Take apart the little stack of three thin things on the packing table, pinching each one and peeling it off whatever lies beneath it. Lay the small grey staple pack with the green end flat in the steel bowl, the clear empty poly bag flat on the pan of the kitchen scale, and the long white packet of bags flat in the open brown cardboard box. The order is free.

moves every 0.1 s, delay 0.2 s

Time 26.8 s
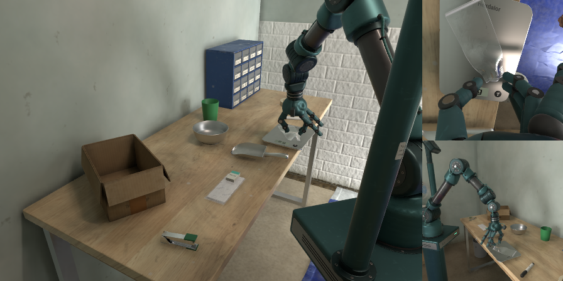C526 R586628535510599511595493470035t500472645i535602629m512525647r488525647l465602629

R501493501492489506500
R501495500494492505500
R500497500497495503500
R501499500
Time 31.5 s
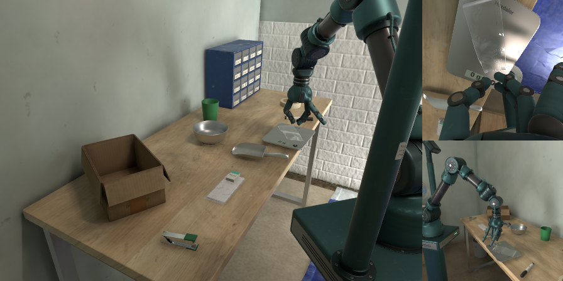C526 R588619537500600500599500488004t500487644i535601631m512510647r488510647l465601631

R498500498501498500500t500497500m500504500r500503500
R495500495503495501500t500493500m500507500r500507500
R491499490505490501500t500490500m500510500r500510500
R487499486507485501500t500488500m500511500r500511500
R484499483508482501500t500487500m500512500r500512500
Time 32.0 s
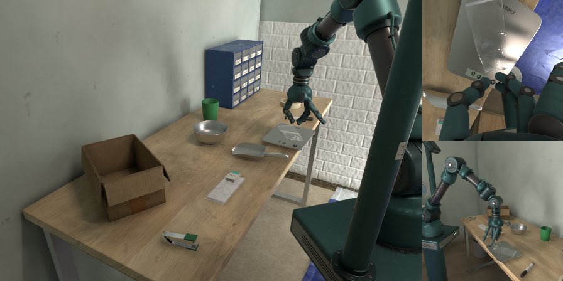C526 R586619536499600502600501493012t500484644i535601631m512514647r488514647l465601631

R484499482508482500500t500489500m500510500r500510500
R484499482508482500500
R484499482507481500500
R483499482507481500500
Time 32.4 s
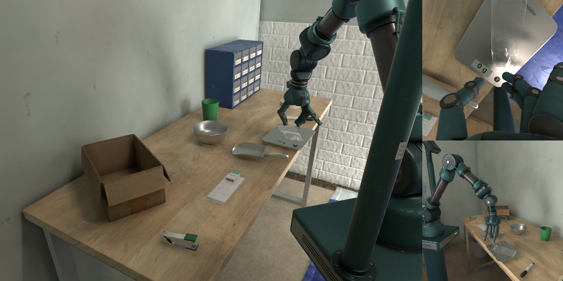C526 R580618529497599513598501517036t500472644i535601631m512527647r488527647l465601631

R483498482507481499500
R482499482507481499500
R483499482507481499500
R483499481506481499500
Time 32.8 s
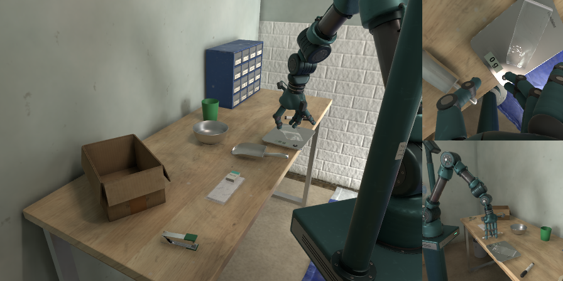C526 R573618522493597522590497543041t500469644i535601631m512529647r488529647l465601631

R483498481506481498500
R482499482506481498500
R482499482505481498500
R482499482504481497500
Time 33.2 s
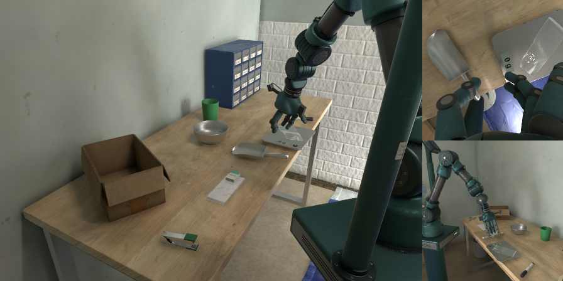C526 R566617515489595528575490565042t500469644i535601631m512529647r488529647l465601631

R482499482503481496500
R482499482503480496500
R482499481503480496500
R482498481503480497500
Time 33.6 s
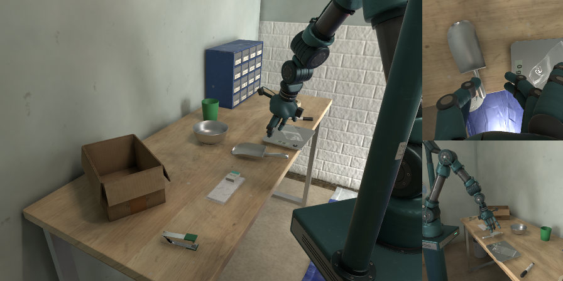C526 R558617507485594530554482582042t500469644i535601631m512529647r488529647l465601631

R482498481503480496500
R482499481502481496500
R482499482501481495500
R482499483501481495500
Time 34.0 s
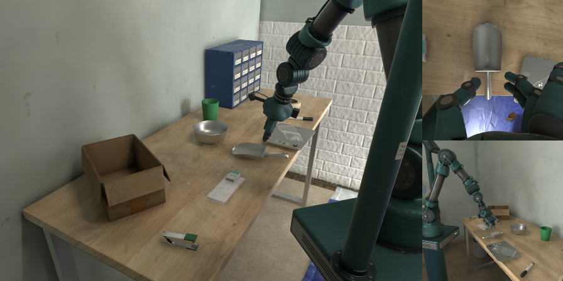C526 R551616499482594530527476593042t500469644i535601631m512529647r488529647l465601631

R482498482500480495500
R482498482500480495500
R482498483499481495500
R482499483499481494500
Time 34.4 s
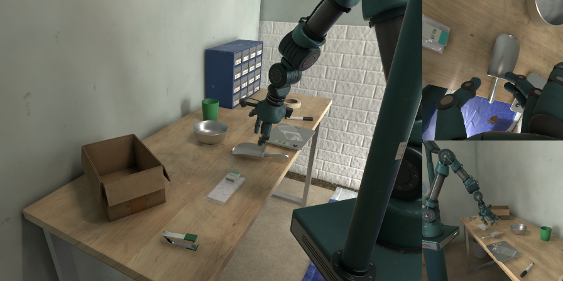C526 R543616492481595525499474597042t500469644i535601631m512529647r488529647l465601631

R482499482498481494500
R482499482498481494500
R482499483498481494500
R482500483497481494500
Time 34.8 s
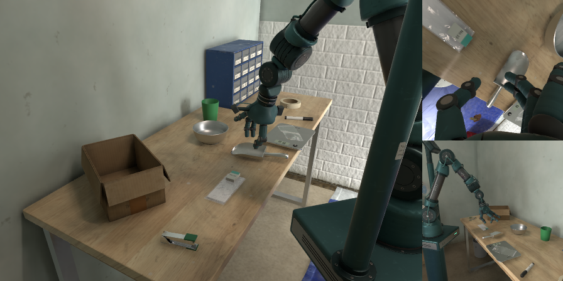C526 R536615485483597519471477593042t500469644i535601631m512529647r488529647l465601631

R482501484497481494500
R483503484496481493500
R483504484496481493500
R484507485496481493500
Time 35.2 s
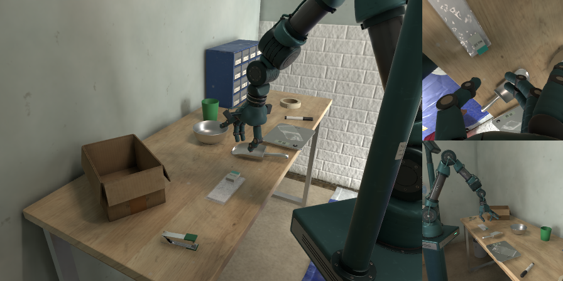C526 R529615478488599511445484582042t500469644i535601631m512529647r488529647l465601631

R485511486496481494500
R486515487496482494500
R488520489496482494500
R492525493498488496500
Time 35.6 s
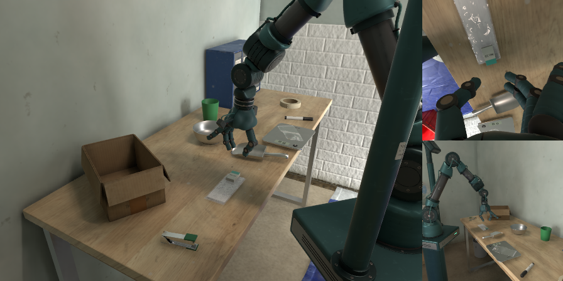C526 R522619471495600503424494565042t500469644i535601631m512529647r488529647l465601631

R496529496499494498500
R498523498
R499514499
R500505500
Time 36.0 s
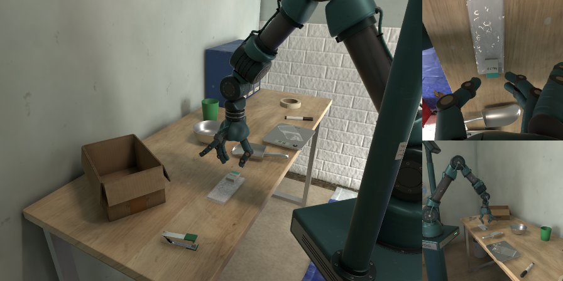C526 R519629469501600500415500553042t500469644i535601631m512529647r488529647l465601631

hold
hold
hold
R502505500
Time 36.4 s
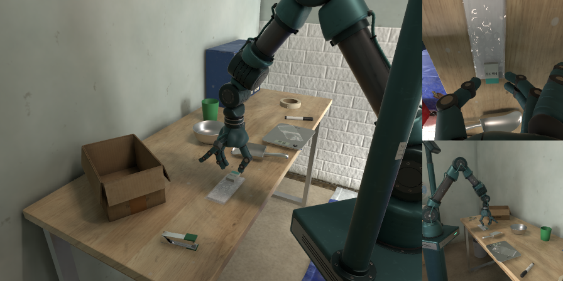C526 R519631469500600500415500553042t500469644i535601631m512529647r488529647l465601631

R503510500
R504513500
R502513500
R501512500
R500509500
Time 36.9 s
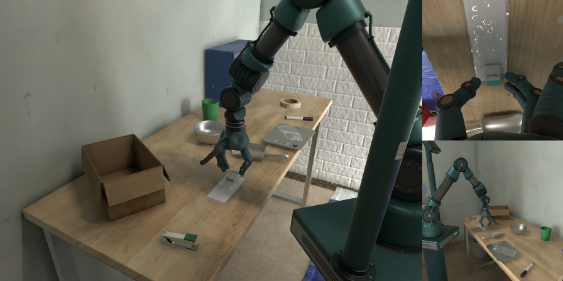C526 R520635469500600500415500553042t500469644i535601631m512529647r488529647l465601631

R500505500
R500503500
hold
R500501500
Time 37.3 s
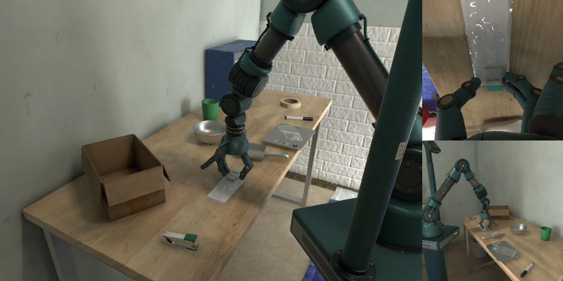C526 R521639469500600500415500553042t500469644i535601631m512529647r488529647l465601631

Rt500502500i500502498m500498500r500498500l500502498
Rt500505500m500494500r500494500
Rt500509500m500491500r500491500
Rt500505500m500495500r500494500
Rt500505500m500494500r500494500
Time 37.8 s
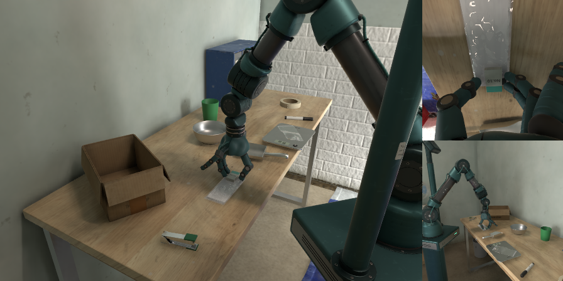C526 R520639469500600500415500553036t500471644i535600632m512526647r488526647l465600632

Rt500505500
Rt500503499m500498499r500497499
Rt500506498i500500499m500496498r500496498l500500499
Rt500508497i500496503m500494497r500493497l500496503
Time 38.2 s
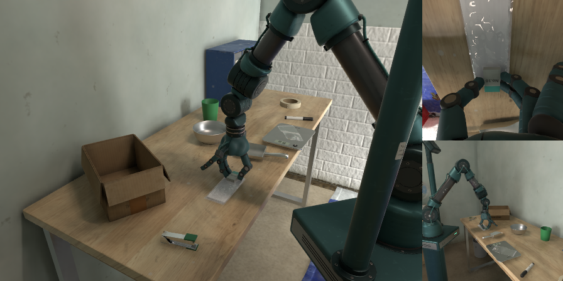C526 R520639469500600500415500553027t500476645i535600632m512521647r488521647l465600632

Ri500494505m500494498r500494498l500494505
Rt500508497i500495504m500494498r500493498l500495504
Ri500497502m500494499l500497502
Rt500508498i500497502l500497502
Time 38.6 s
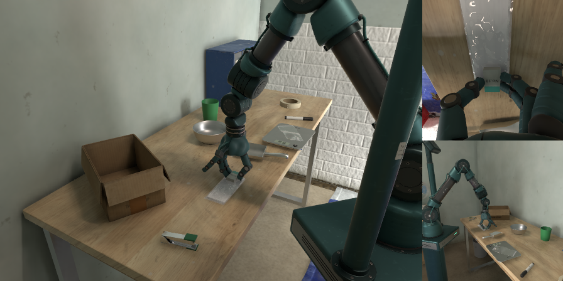C526 R520639469500600500415500553025t500477644i535593638m512520646r488520646l465593638

hold
R500499500i500497502l500497502
R500497500
R500494500
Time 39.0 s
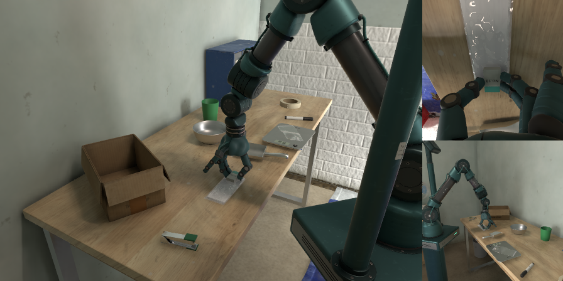C526 R521639469500600500415500553025t500477644i535590640m512520646r488520646l465590640

R500492500
R500488500
R500485500
R500482500
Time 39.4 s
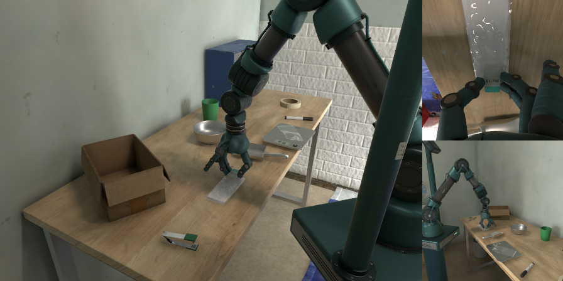C526 R521636468500600500415500553025t500477644i535588641m512520647r488520646l465588641

R500480500
R500482500
R500487500
hold
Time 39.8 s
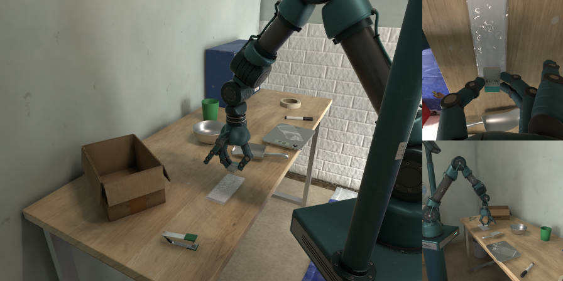C526 R521628468500600500415500553025t500477644i535588641m512520647r488520646l465588641

R500498500
hold
hold
R499496503500501501500
R498490507502501503500
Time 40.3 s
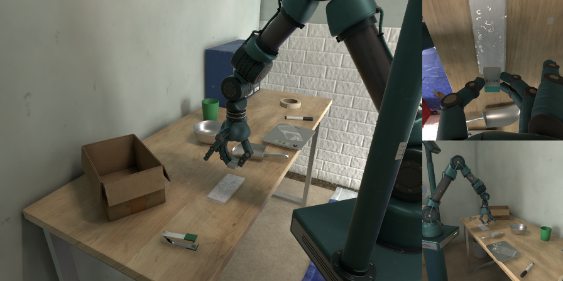C526 R521626468500600500415500553025t500477644i535588641m512520647r488520646l465588641

R496480516505500507500
R494473525509499510500
R492473534511500513500
R490477540513500514500
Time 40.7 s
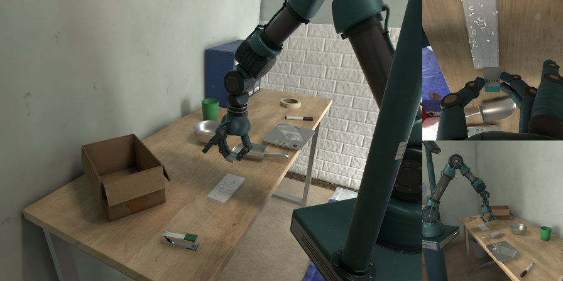C526 R519619475492599507416489553025t500477644i535588641m512520647r488520646l465588641

R488484545514500514500
R487488549515500513500
R486493551513501511500
R485494552511501508500
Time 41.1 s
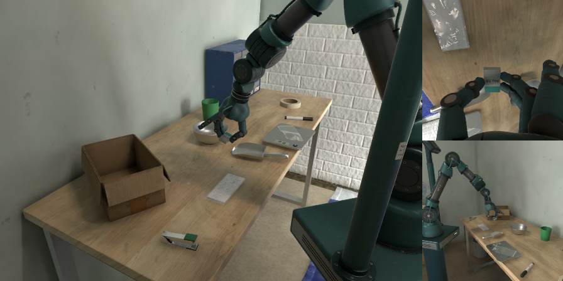C526 R514612493473593525420464548025t500477644i535588641m512520647r488520646l465588641

R485495554508501504500
R485495553505501501500
R484495554500500497500
R484495553496500494500
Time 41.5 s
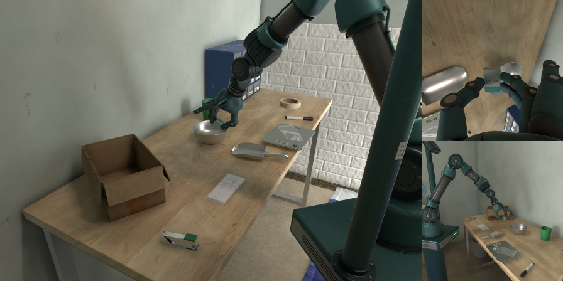C526 R508609515467588536424453545025t500477644i535587641m512520647r488520646l465588641

R484498550492500490500
R486503545489501488500
R488513537486500488500
R491523530485500488500
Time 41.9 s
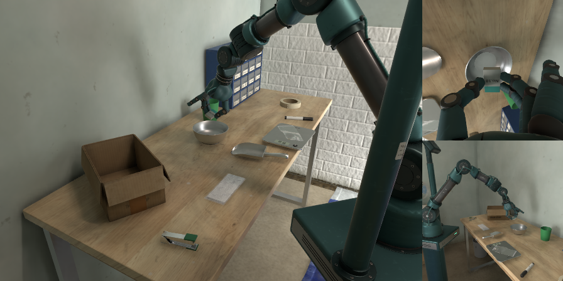C526 R502609535479594526419468549025t500477644i535587641m512520647r488520646l465588641

R494530519485500488500
R495534510486500488500
R498537505490500492500
R499540502495500495500
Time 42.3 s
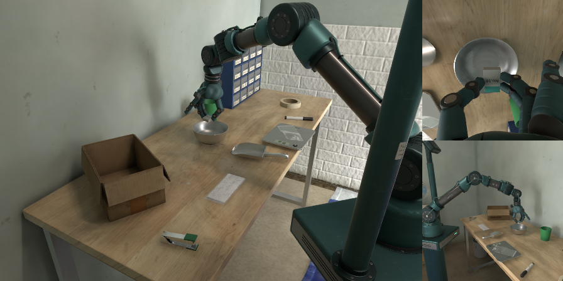C526 R499620543496600505415494553025t500477644i535587641m512520647r488520646l465588641

R500534500
R499527499499500500500
R500519500
R500515500500500500500
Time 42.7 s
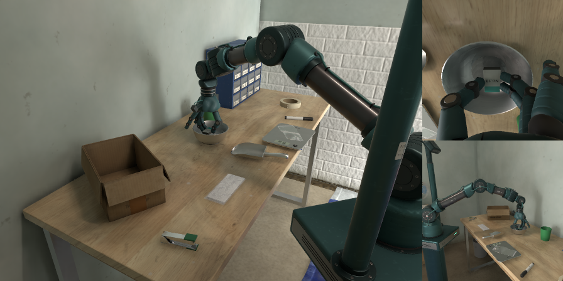C526 R499634544500600500415500553025t500477644i535587641m512520647r488520646l465588641

R500510499
R500505500
R500502501
hold
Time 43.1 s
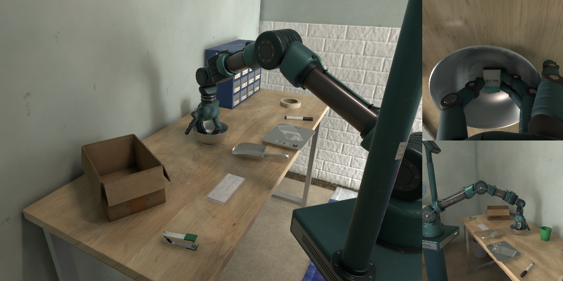C526 R499639544500600500415500553025t500477644i535587641m512520647r488520646l465588641

R500500500
hold
Rt500507498m500495498r500495499
Rt500503499m500498499r500498499
Rt500499500m500501500r500501500
hold
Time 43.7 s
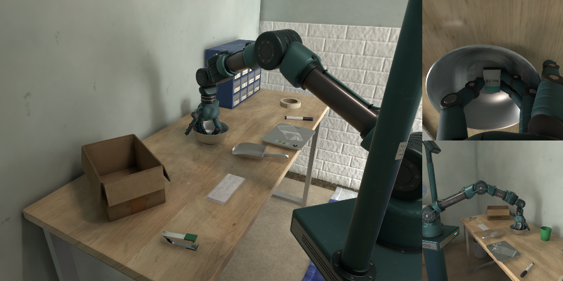C526 R499639544500600500415500553025t500477644i535587641m512520646r488520646l465588641

Rt500499500m500501500
Rt500499500m500501500r500501500
Rt500497500m500503500r500503500
Rt500494500i500504497m500505500r500506500l500504497
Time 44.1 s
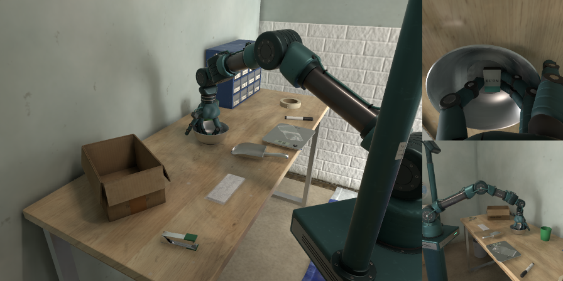C526 R499639544500600500415500553029t500475644i535587641m512522647r488522647l465588641

Rt500495500i500508494r500505500l500508494
Rt500497500i500512491l500509494
Ri500510492l500510492
Ri500507494l500508493
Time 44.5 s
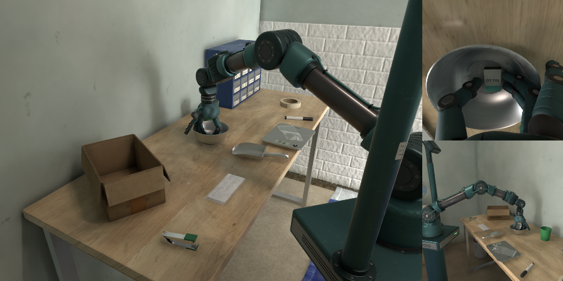C526 R499639544500600500415500553038t500471644i535594636m512527647r488527647l465594636

Ri500504496l500506495
hold
Ri500502498
R500498500
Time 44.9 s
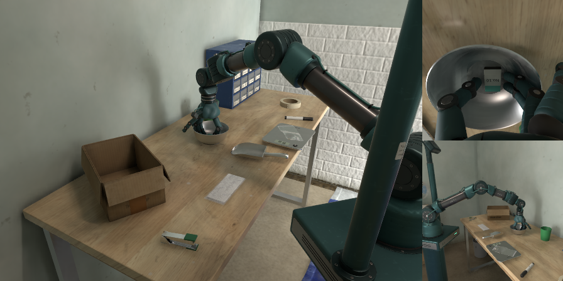C526 R499639544500600500415500553039t500470644i535601630m512527647r488527647l465602629

R500496500
R500490500
R500484500
R500476500
R500470500
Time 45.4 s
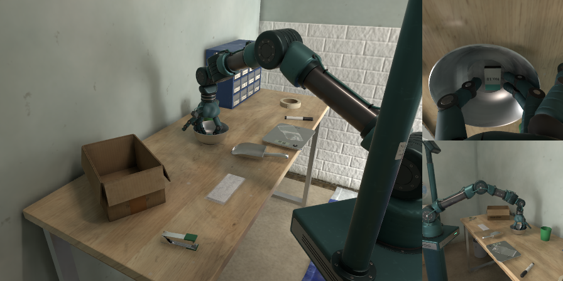C526 R499636544500600500415500553039t500470644i535602629m512527647r488527647l465602629

R500463500
R500458500
R500464500
R500475500
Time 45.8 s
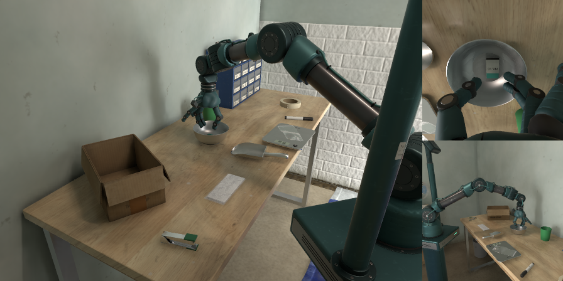C526 R499623544500600500415500553039t500470644i535602629m512527647r488527647l465602629

R500489500
hold
hold
hold
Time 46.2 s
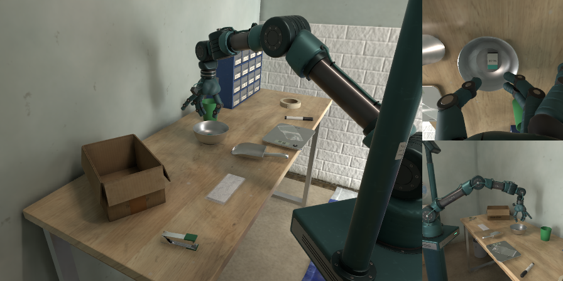C526 R499614544500600500415500553039t500470644i535602629m512527647r488527647l465602629

Rt500498501i500499501m500502501r500502501l500499501
Rt500488504i500493506m500512503r500512503l500493505
Rt500471504i500483512m500524503r500523503l500486510
Rt500461501i500476515m500538500r500537500l500478514
Rt500463497i500478512m500535497r500535497l500479512
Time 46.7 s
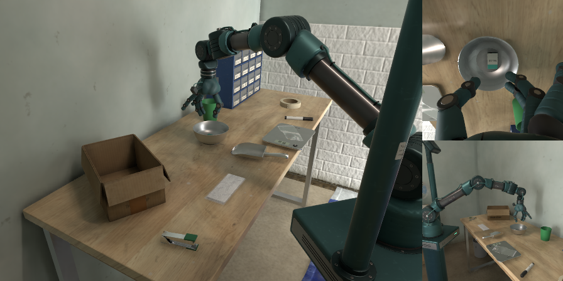C526 R499614544500600500415500553058t500462647i535596634m512538650r488538650l465595635

hold
Rt500484495m500511497r500511497
Rt500491497r500504499
hold
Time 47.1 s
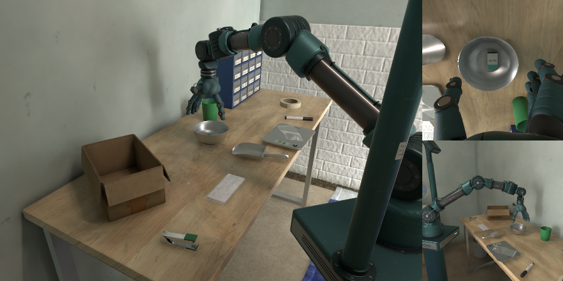C526 R499614544500600500415500553125t500429646i535575646m512572647r488572647l465576646

R501500498501500501500t500500499i500496500m500497500r500497500l500496500
R502500494503500502500t500506499i500492500m500493500r500492500l500492500
R504500488506500505500t500509500i500490500m500490500r500490500l500490500
R506501480510500508500t500510500i500490500m500490500r500490500l500490500
